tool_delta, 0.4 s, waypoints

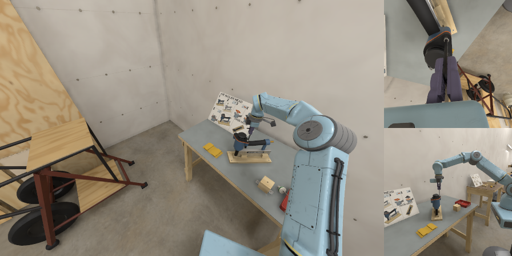R 346 493 574, 1 100 -1, -17 -1 -98, 4. Camera 1582, 0 63 78, 100 0 0

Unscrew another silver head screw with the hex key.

R502502499501499419496
